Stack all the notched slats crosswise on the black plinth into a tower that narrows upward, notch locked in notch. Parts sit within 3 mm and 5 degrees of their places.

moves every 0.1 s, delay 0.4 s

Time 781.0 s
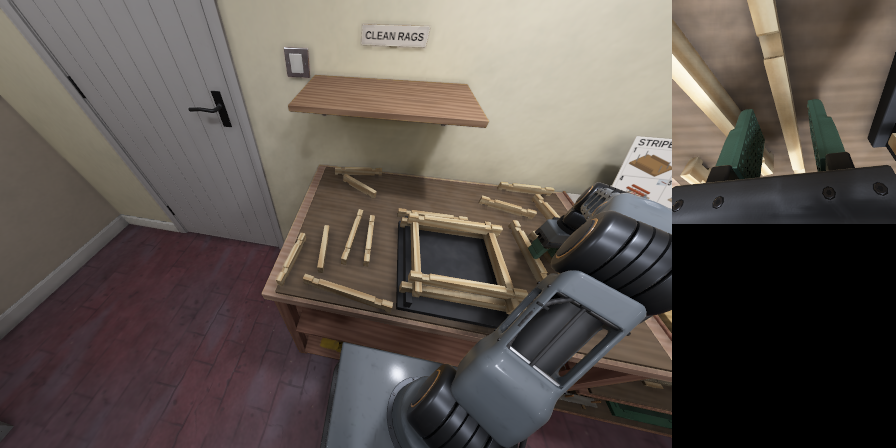C548 R647634340500600499401500513041e587558287

R500514500
R500510500
hold
hold
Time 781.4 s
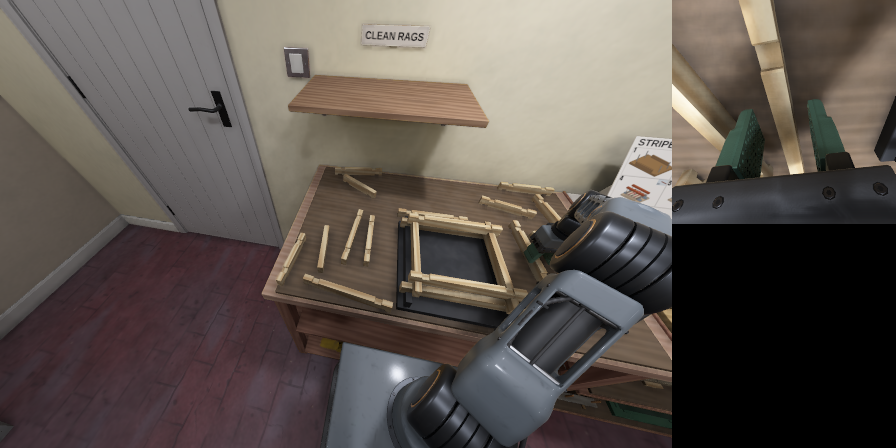C548 R647640340500600499401500513041e588560288

R500500500
hold
R500500500500500500460
R500500500500500500460
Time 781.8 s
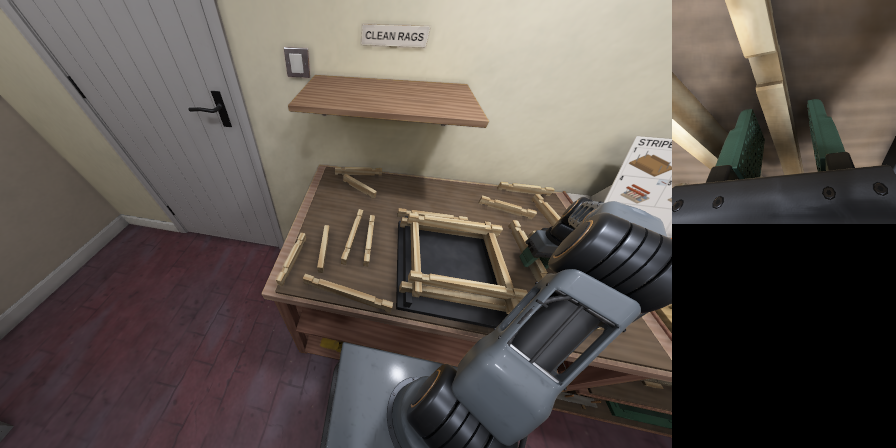C548 R646644340500600499401500513041e589561289

R500500500500500500460
hold
R500500500500500500464
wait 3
R500492500
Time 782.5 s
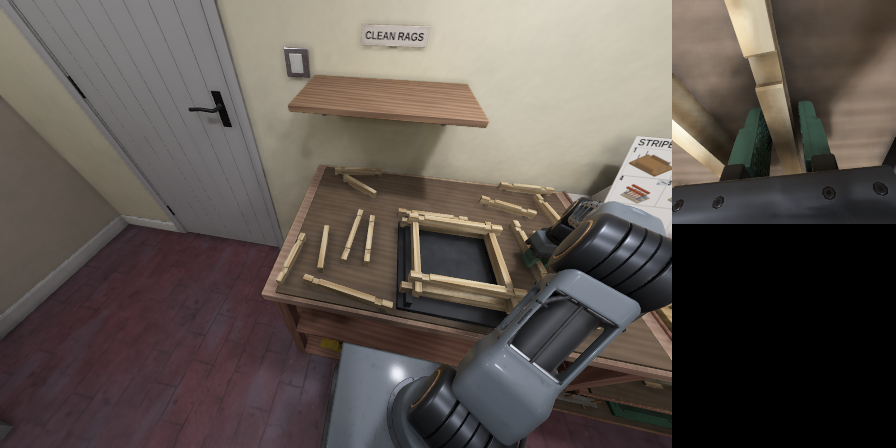C548 R647644340500600499401500513023e589561289

R499480500
R496466499500501500500
R492456498
R483454495500502500500
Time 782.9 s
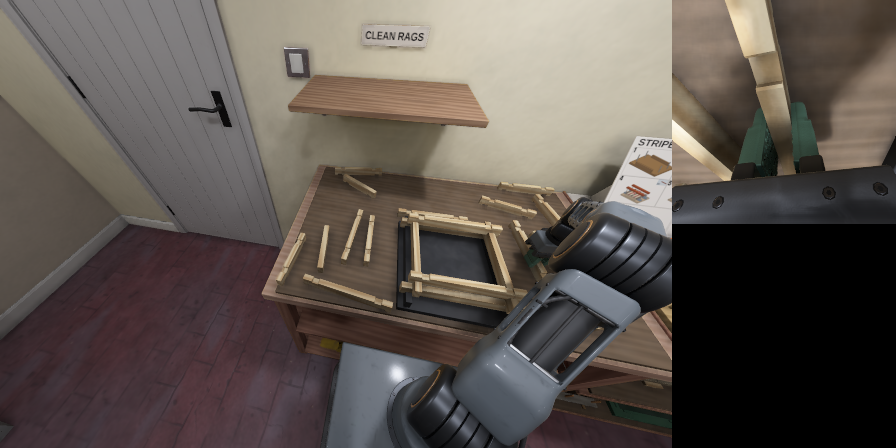C548 R646644340500600499401500513015e589561289

R471459492500503500500
R460466489500503500500
R454473487500503500500
R452479484500503500500
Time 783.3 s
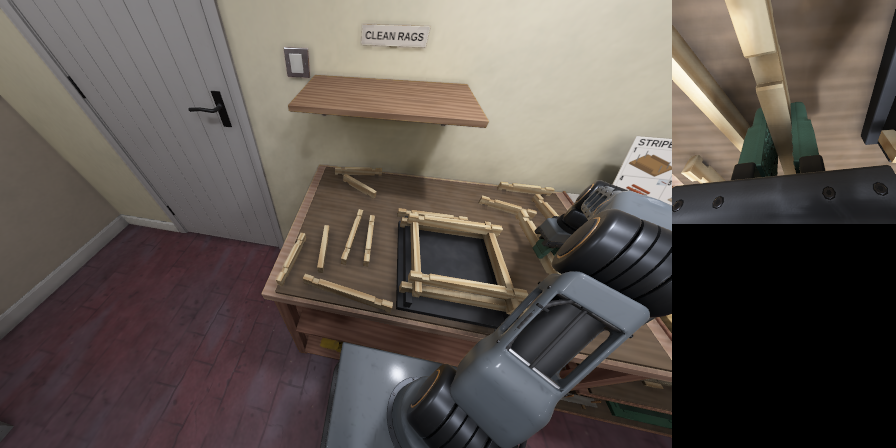C548 R644629339500600499401500514015e585557286

R451485481500503500500
R452488480
R454490480499501501500
R462497483499501501500
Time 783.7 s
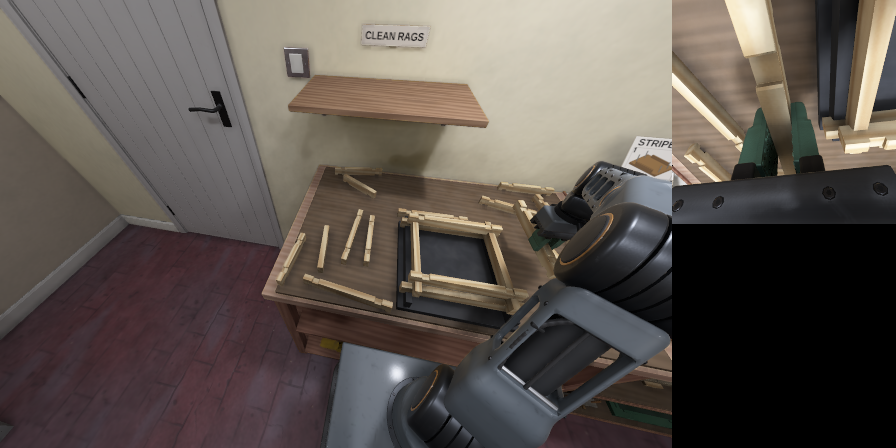C548 R628616334501600500402501519015e573546278

R473508488
R485512493
hold
hold
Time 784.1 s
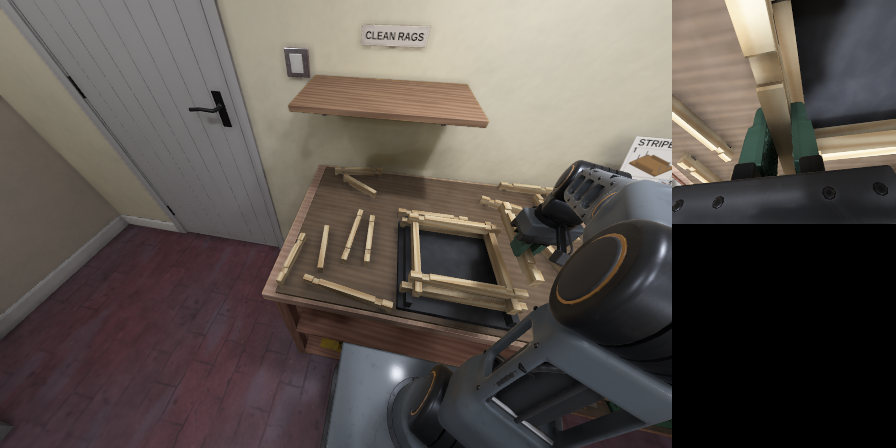C548 R608612326501600499402501521015e558539265

R500500500
hold
R500504500
R500510500
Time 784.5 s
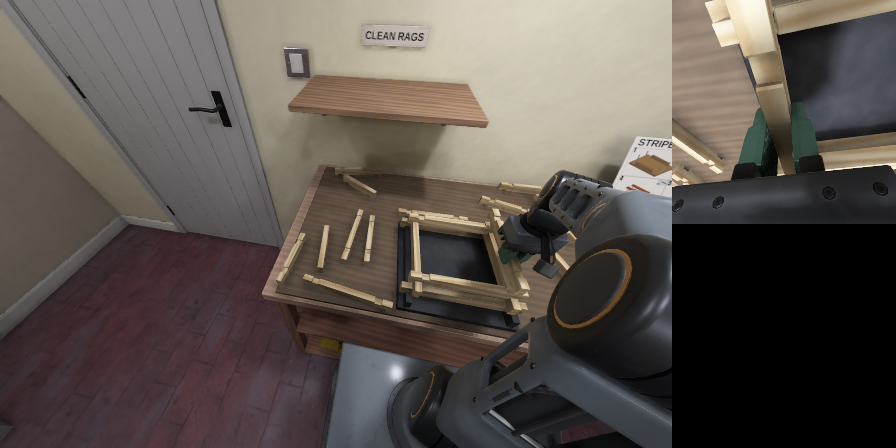C548 R603615324501600499402501521015e554538261

R501514500
R501514499
R500511500501500500500
R500509500
R500506500
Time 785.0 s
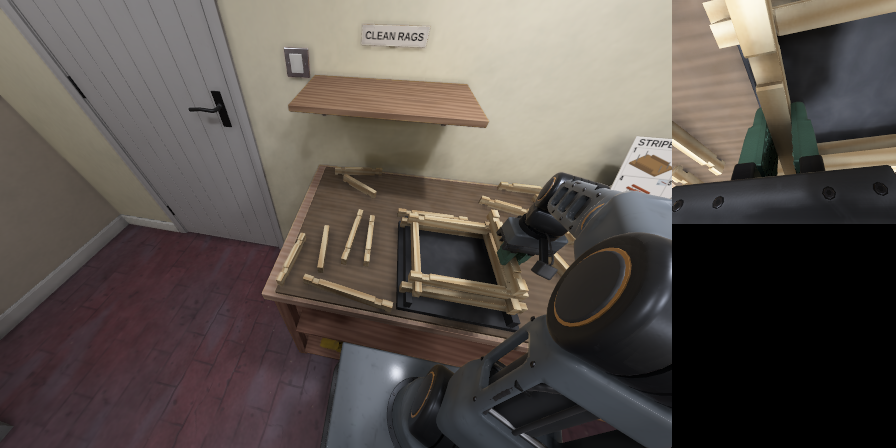C548 R603617324500600499402501521015e554538262

hold
hold
R500501500500500500526
hold
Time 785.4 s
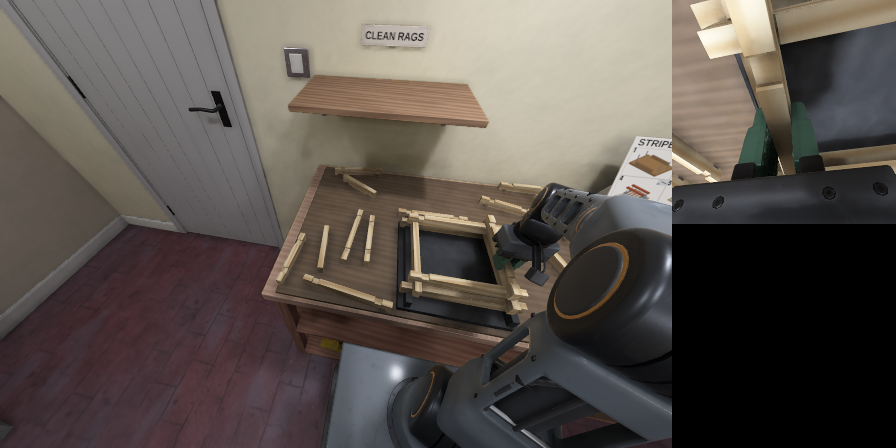C548 R603622324500600500402500521015e556538263

hold
hold
hold
hold
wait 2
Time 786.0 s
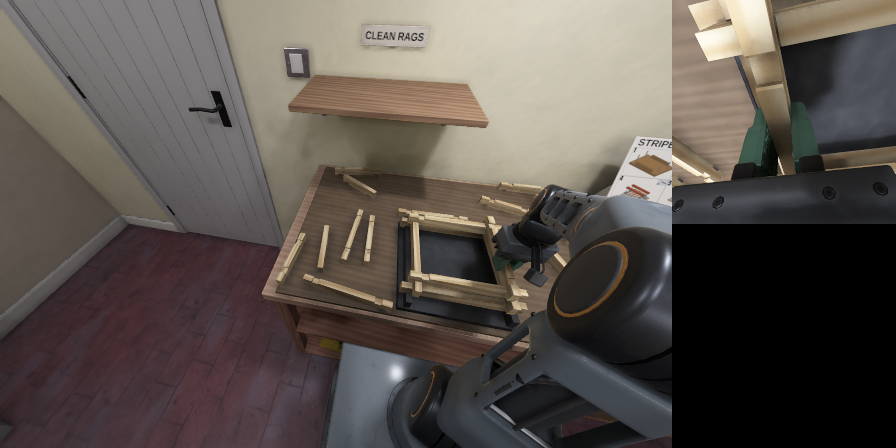C548 R603622324500600499402500521017e556538263

R500498500500499500500
R498486500500495500500
R493474500500490500500
R479471499500485500500
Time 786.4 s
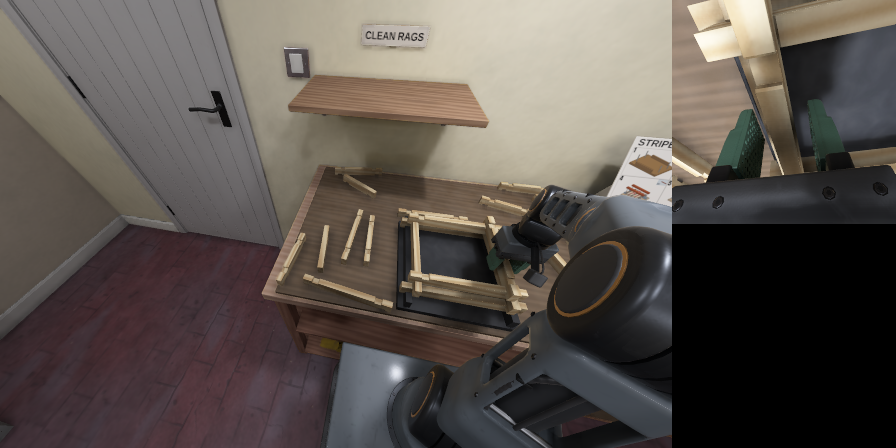C548 R603622324500600499402500521041e556538263

R465476498500482500500
R454487497500481500500
R449496496500481500500
R446501496500480500500
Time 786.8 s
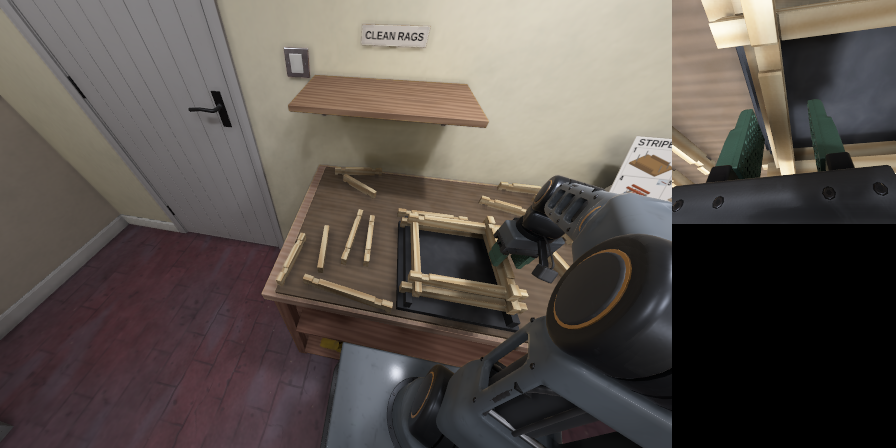C548 R601615324500600500401500512041e554538261

R445501496500480501500
R445500496500480501500
R447500496500481501500
R446500495500480500500
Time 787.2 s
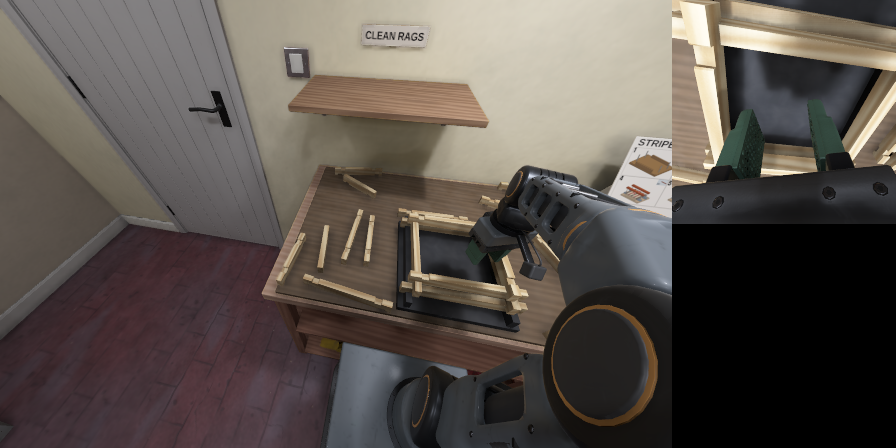C548 R582611322501600500401501484041e546537251

R446500494499480500500
R446499492499480501500
R447499491500481501500
R447499491500481501500
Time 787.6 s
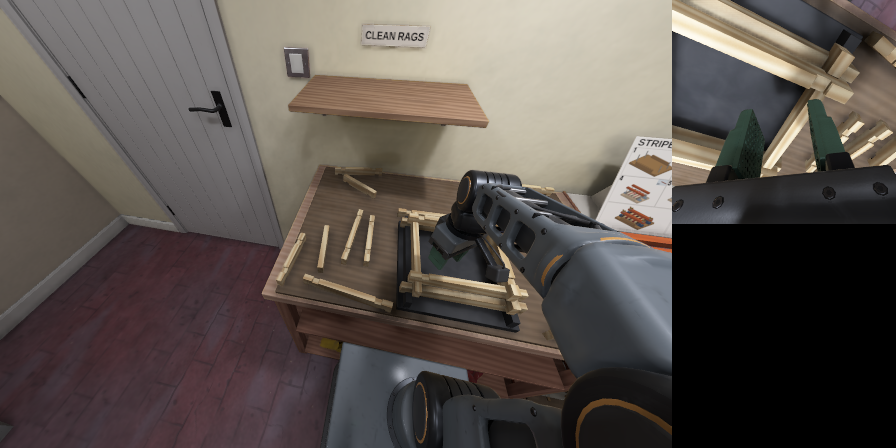C548 R560611320501600500410501457041e544537242

R446502491500480501500
R450513492500480501500
R456526493500480501500
R468538495499480500500
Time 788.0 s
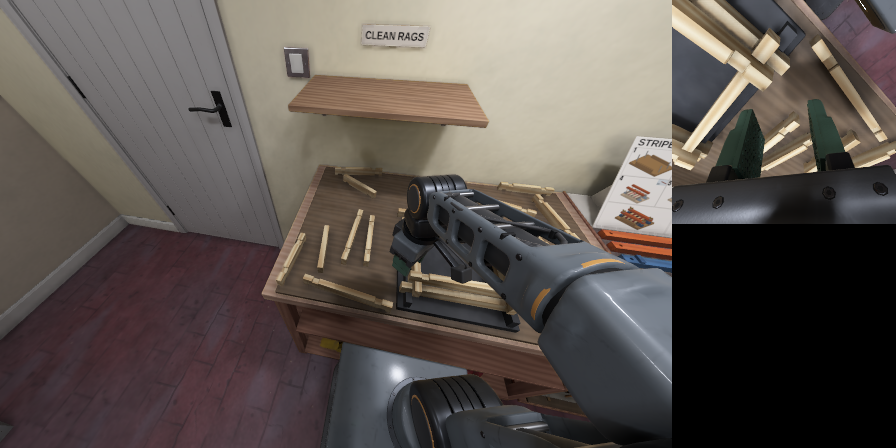C548 R538610317502600500425501433041e548538237

R480545497499481500500
R490545498500485501500
R495537500500490501500
R499521500
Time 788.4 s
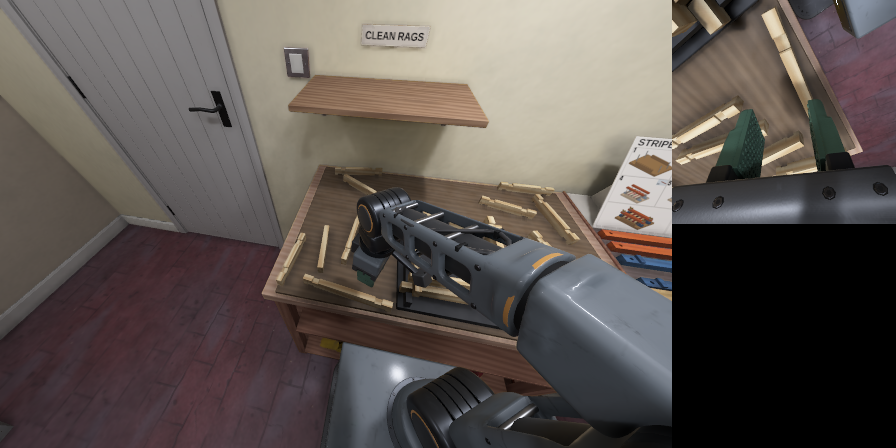C548 R519617314501600500448501415041e551537241

R500508500500498500500
hold
hold
R500508500
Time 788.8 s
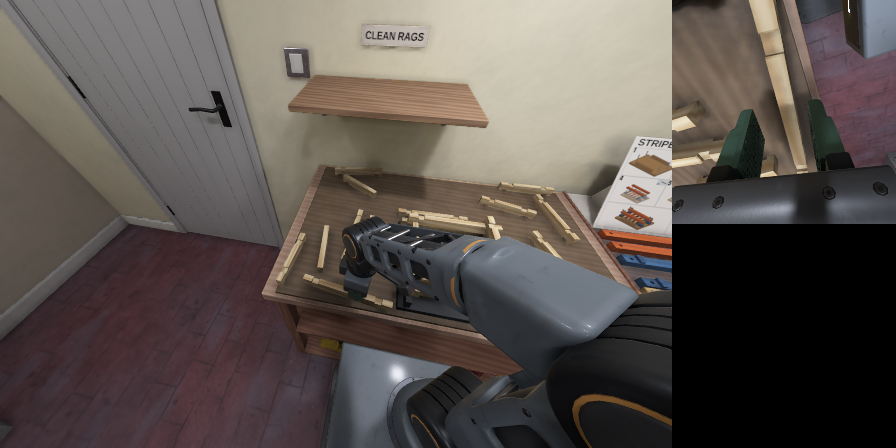C548 R514634313501600500465500406041e547537251

R500516499
R500519499500500501500
R500517499
R500514500
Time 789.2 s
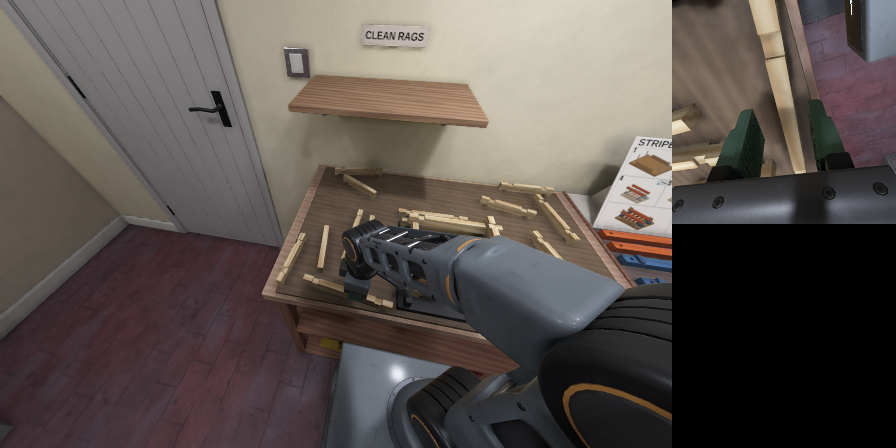C548 R515635313501600500466500406041e546537252

R500512500
R501507500
hold
hold
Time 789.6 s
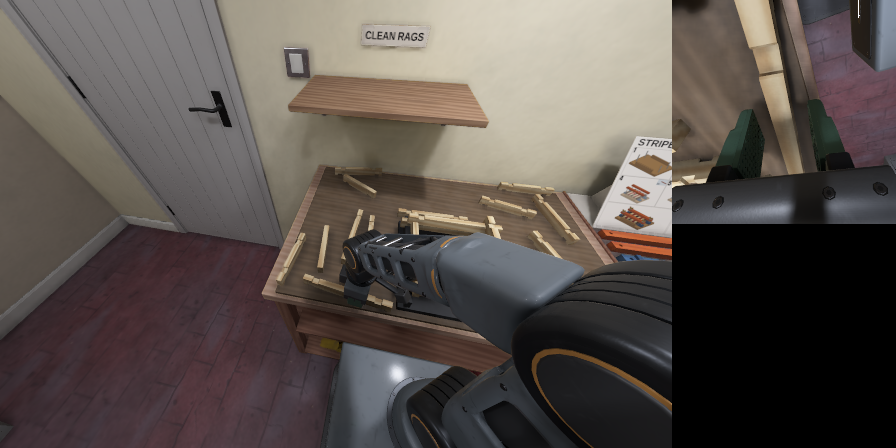C548 R515642313500600500466500406041e544537256

hold
R500499500500500500460
R500500500500500500460
R500500500500500500460
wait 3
